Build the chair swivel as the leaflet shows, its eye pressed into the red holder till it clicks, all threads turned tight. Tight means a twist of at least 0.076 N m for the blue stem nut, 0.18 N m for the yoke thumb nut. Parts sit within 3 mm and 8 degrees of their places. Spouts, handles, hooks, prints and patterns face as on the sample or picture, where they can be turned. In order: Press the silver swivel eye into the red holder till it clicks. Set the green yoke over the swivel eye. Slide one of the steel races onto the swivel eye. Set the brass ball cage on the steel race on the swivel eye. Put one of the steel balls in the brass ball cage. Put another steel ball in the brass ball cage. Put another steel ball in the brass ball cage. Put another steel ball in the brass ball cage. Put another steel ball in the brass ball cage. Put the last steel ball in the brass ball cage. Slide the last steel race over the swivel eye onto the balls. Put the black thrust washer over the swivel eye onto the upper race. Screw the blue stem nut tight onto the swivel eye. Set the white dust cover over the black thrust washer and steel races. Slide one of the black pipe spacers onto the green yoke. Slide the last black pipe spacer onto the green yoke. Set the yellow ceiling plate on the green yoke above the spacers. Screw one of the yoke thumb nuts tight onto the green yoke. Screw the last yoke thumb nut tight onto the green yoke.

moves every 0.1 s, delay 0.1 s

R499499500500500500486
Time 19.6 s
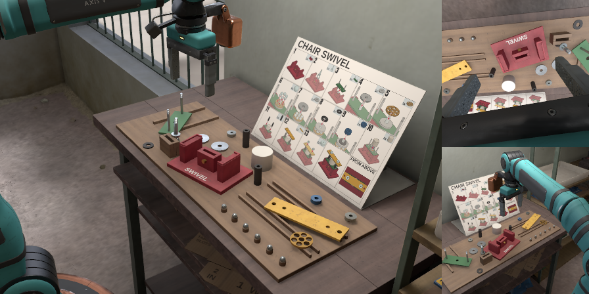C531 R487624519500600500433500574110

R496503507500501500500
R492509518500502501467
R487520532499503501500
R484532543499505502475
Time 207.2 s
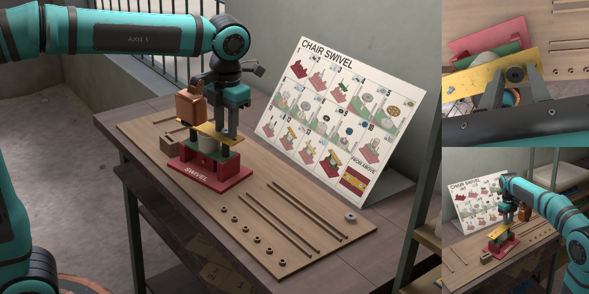C531 R506655520500600500581500441032

R499499500500434499500
R498499499499434499500
R499499500499433499500
R499499500500433499500
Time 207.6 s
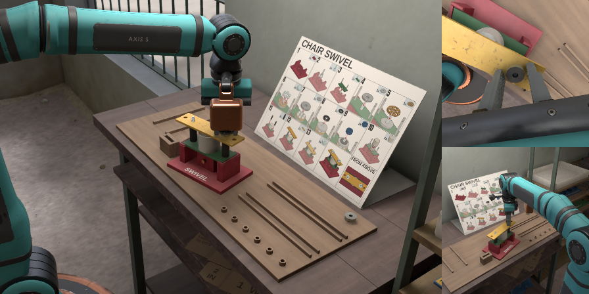C531 R506655520500600500598500519032

R499499500500433500500
R499499499500434500500
R499499499500434499500
R499499499500434499500
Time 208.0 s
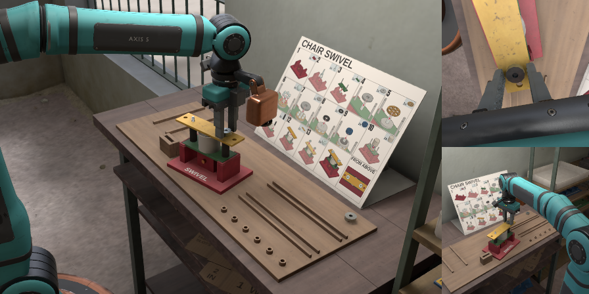C531 R506655520500600500561500579032

R498498500500433499500
R499499500500433500500
R499499500500433500500
R499499499500434500500
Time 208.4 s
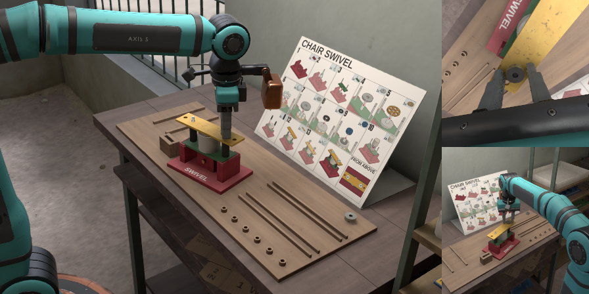C531 R506655520500600500483500599032

R499498499500434499500
R499498500500434499500
R499499500500433500500
R499499500500433500500
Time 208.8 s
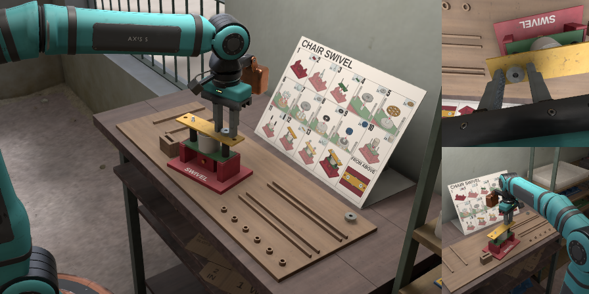C531 R506654520501600500416500555032

R499499499500434500500
R499499499500434500500
R499499500499434500500
R499499500499433500500
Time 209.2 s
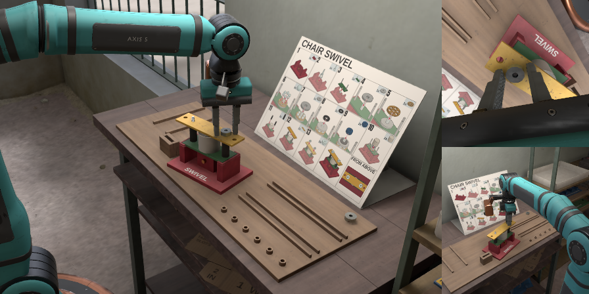C531 R506655520500600500406500466032

R499499500499433500500
R499499500500434500500
R499499500500434500500
R499499500500442500500
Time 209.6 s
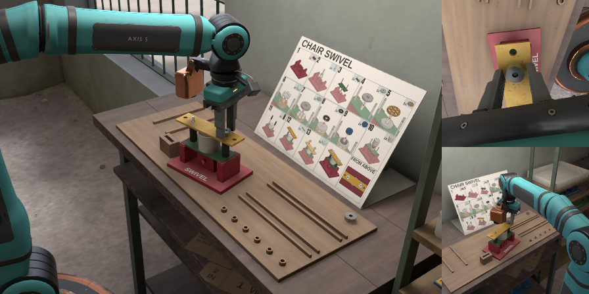C531 R506655520500600500452500412032

R499499499500463500500
hold
R499499500499496500500
R499499500499500500486
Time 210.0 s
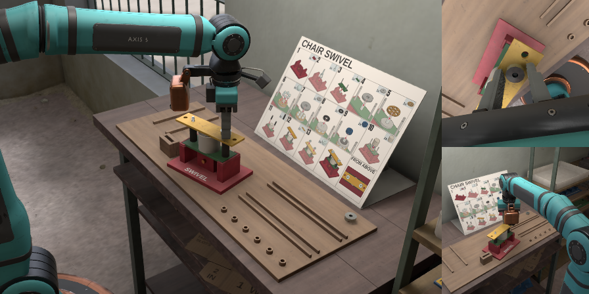C531 R506655520500600501502501400032

R499499500500500500500
hold
hold
R499499499500509500500
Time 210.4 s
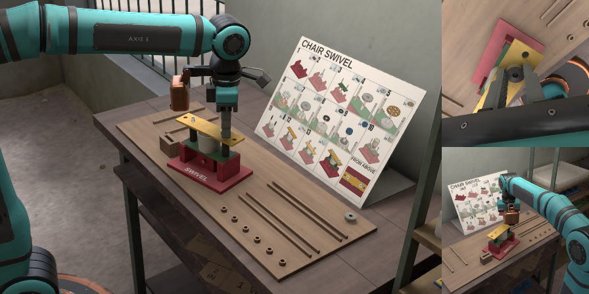C531 R506655520500600500503500400024

R499499499500530500493
R499499500501550500500
R499499500501562500500
R499499500501560500504
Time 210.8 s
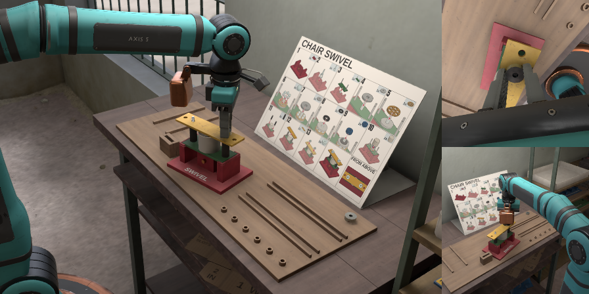C531 R506655520500600500473500404023

R499499500501547500500
R499499499501533500500
R499499499500525499500
R499499499500522499500
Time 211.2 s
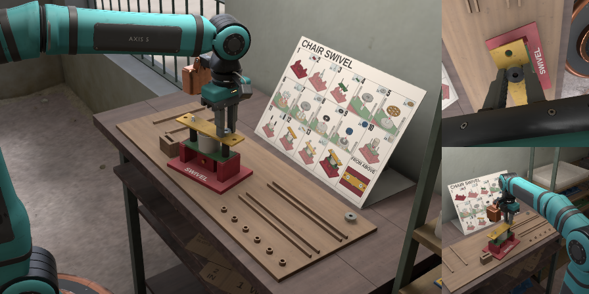C531 R506655520500600500420500440023

R499499500500522500500
R499499500500528500500
R499499500500542499500
R499499499500555500500
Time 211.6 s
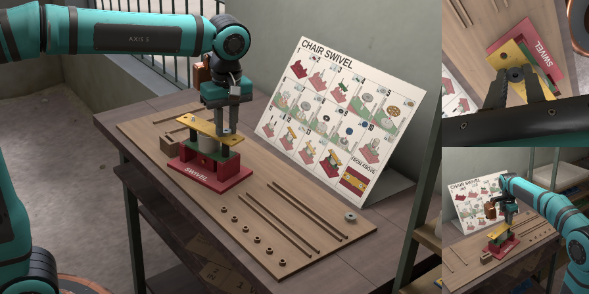C531 R506655520500600500407500463023

R499499499500563500500
R499499499500566500500
R499499499500566500500
R499499500500566500500
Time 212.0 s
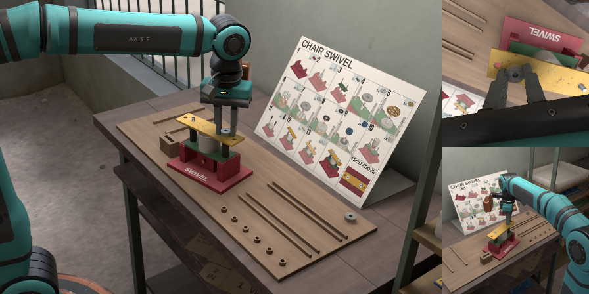C531 R506655520500600500406500533023

R499499500500566500500
R499499500500561500500
R499499500500547500500
R499499500500533499500
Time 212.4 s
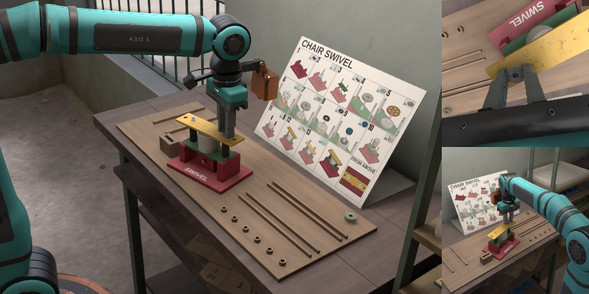C531 R506655520500600500459500591023

R499499500500525499500
R499499500500523500500
R499499500500522500500
R499499500501527500500
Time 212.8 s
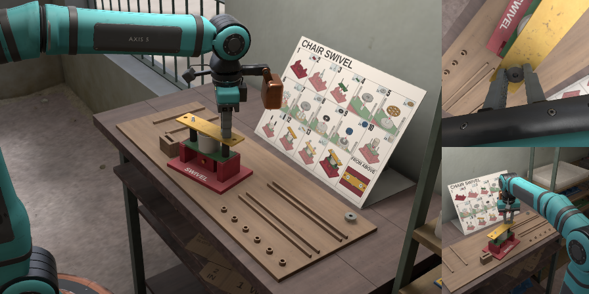C531 R506655520500600500495500600023

R499499500501541500500
R499499500501555500500
R499499500501564500500
R499499500501561500500
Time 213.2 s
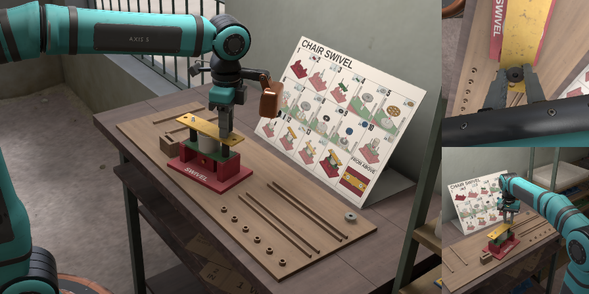C531 R506655520500600500540500591023

R499499500500547500500
R499499500500533500500
R499499500500525499500
R499499500500522499500
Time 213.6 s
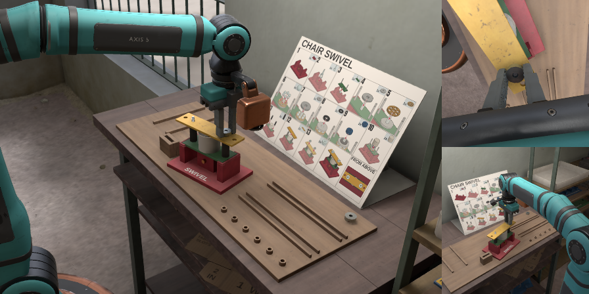C531 R506655520500600500588500547023

R499499500500522500500
R499499500500527500500
R499499500500541500500
R499499500500555500500
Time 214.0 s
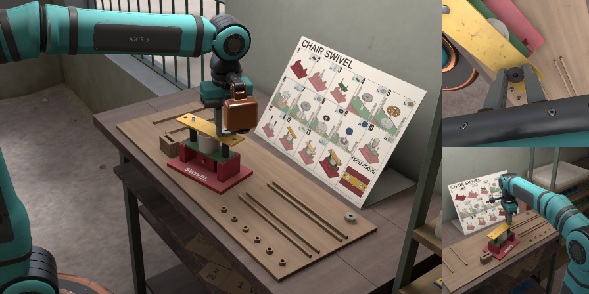C531 R506655520500600500598500518023

R499499500500564500500
R499499500501566500500
R499499500501566500500
R499499500500558500500
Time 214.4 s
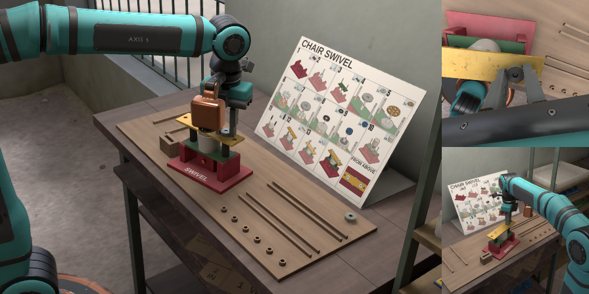C531 R506655520500600500588500453023

R499499500500537500500
hold
hold
hold
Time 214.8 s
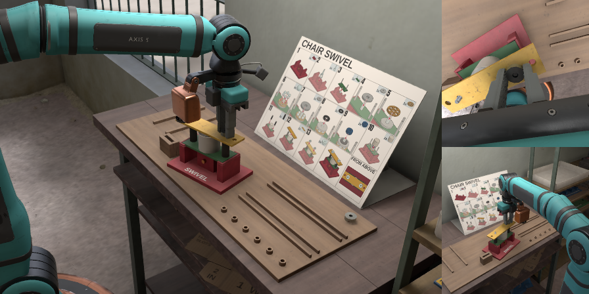C531 R506655520500600500553500415023

hold
R499499500500500500510
hold
hold
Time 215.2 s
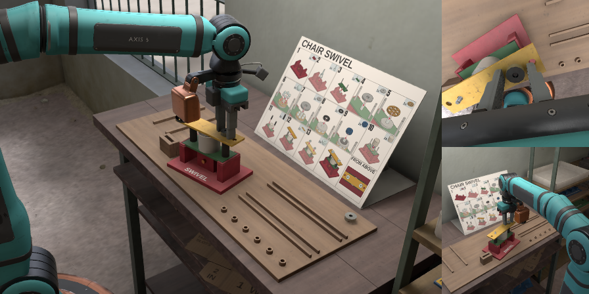C531 R506655520500600500552500415033

hold
R499498499500492499500
R499498499500472499500
R499499499500453500500
R499499500500441500500
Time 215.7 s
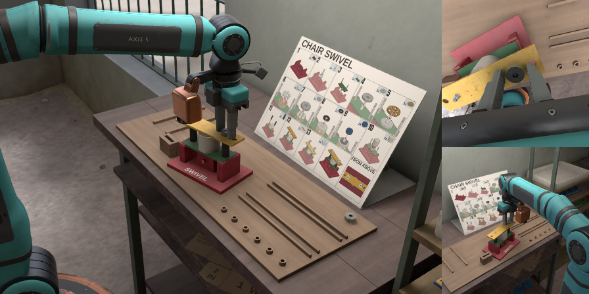C531 R506655520500600500568500426033

R499499500500437500500
R499499500500436499500
R499499500500436499500
R499499500500437499500
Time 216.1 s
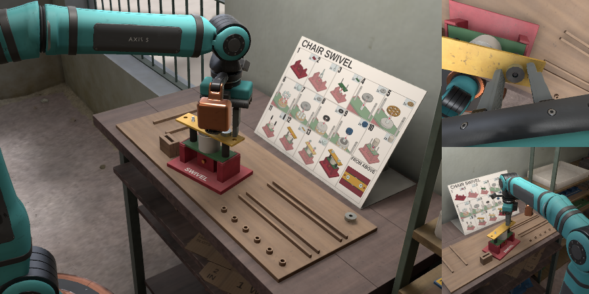C531 R506655520500600500600500494033

R498499500499437500500
R498499499499437500500
R499499499500436499500
R499498499500436499500
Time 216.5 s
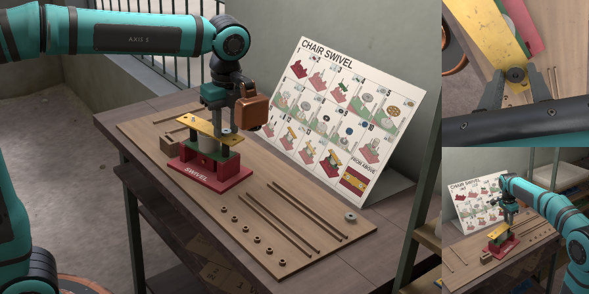C531 R506655520500600500581500559033

R499498500500437499500
R499499500500437500500
R499499500500437500500
R499499499500436500500
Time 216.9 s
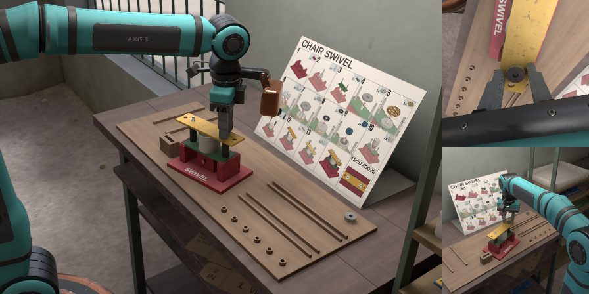C531 R506655520500600500516500599033

R499499500500444499500
R499499500500465500500
R499499500500485500500
hold
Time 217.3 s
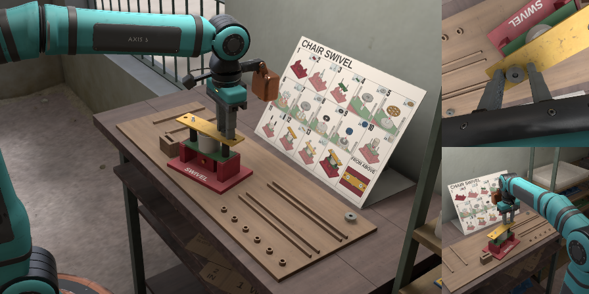C531 R506655520500600500449500586033

R499499499500500500485
hold
hold
hold
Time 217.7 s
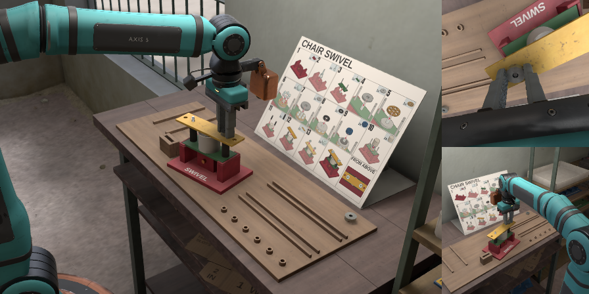C531 R506655520500600500448500585024

R499499500500508500500
R499499500500527500493
R499499500501545500500
R499499500501556500504
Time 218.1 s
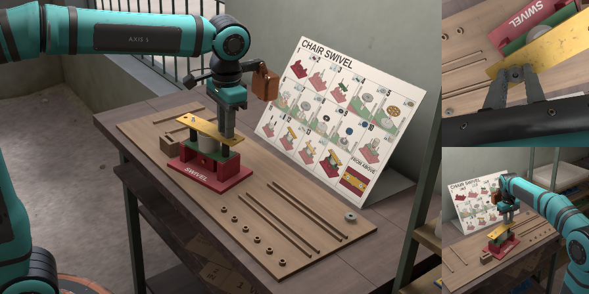C531 R506655520500600500465500594023

R499499500501559500500
R499499500501560500500
R499499500501555500500
R499499500501542500500
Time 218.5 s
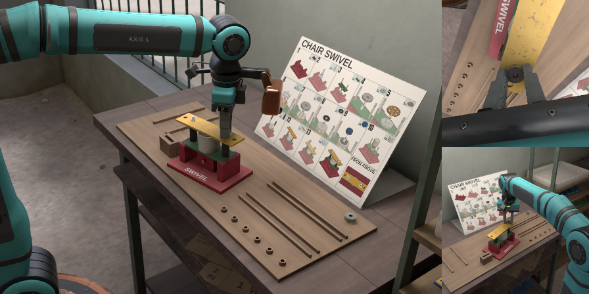C531 R506655520500600500527500596023

R499499500500498500500
hold
hold
hold
